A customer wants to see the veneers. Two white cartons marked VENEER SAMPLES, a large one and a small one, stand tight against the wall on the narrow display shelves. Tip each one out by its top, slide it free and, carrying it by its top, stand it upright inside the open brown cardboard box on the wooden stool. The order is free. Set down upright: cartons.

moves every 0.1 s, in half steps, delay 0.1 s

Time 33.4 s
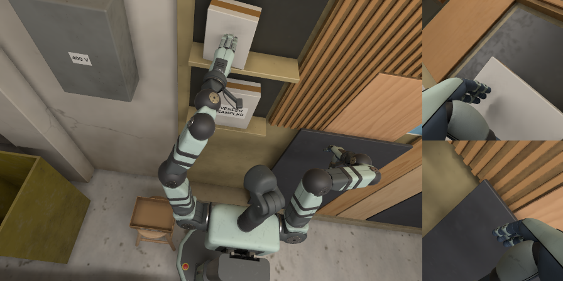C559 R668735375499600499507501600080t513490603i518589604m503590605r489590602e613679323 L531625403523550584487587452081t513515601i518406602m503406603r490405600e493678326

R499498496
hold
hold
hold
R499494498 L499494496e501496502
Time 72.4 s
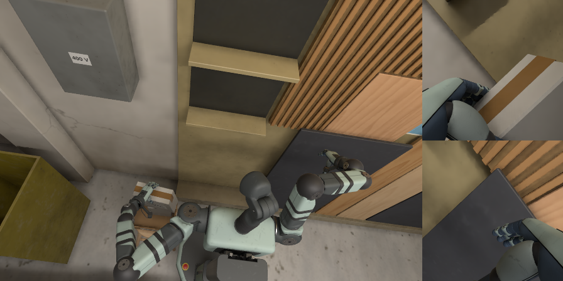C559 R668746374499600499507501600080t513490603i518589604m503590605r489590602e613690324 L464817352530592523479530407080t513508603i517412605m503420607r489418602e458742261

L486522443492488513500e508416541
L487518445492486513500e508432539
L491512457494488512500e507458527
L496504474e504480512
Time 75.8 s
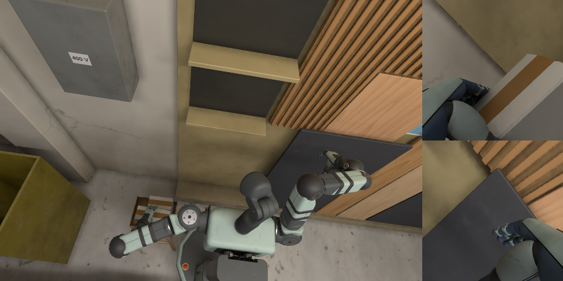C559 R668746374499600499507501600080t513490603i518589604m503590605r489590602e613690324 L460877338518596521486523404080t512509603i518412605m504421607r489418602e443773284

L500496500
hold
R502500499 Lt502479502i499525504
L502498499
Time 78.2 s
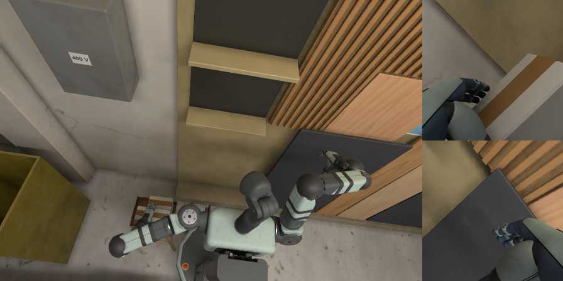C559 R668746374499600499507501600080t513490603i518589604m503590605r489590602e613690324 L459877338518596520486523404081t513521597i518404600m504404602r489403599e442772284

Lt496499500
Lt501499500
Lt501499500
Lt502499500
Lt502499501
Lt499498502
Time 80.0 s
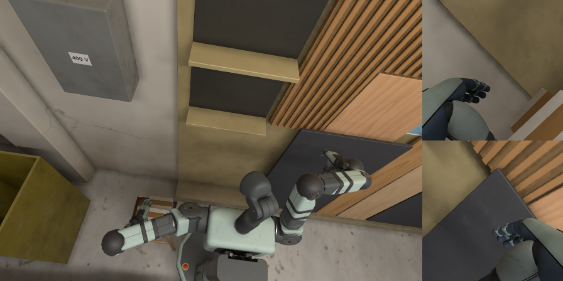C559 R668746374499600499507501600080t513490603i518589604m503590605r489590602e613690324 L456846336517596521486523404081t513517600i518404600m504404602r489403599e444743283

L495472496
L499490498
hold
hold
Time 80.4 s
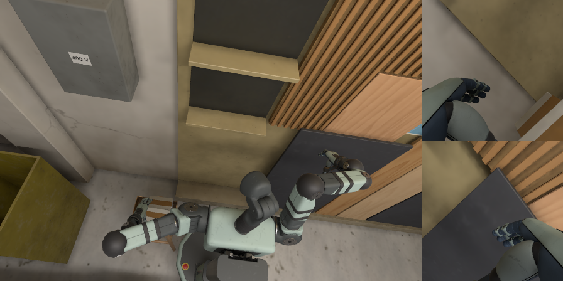C559 R668746374499600499507501600080t513490603i518589604m503590605r489590602e613690324 L455841336518596521486523404081t513517600i518404600m504404602r489403599e446736282

hold
hold
hold
hold
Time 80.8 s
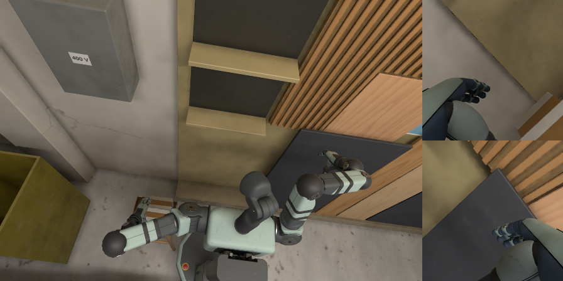C559 R668746374499600499507501600080t513490603i518589604m503590605r489590602e613690324 L455841336518596521486523404081t513517600i518404600m504404602r489403599e446737282

hold
hold
hold
hold
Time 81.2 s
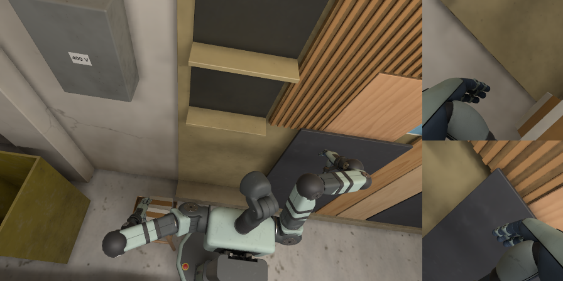C559 R668746374499600499507501600080t513490603i518589604m503590605r489590602e613690324 L455841336518596521486523404081t513517600i518404600m504404602r489403599e446737282

done
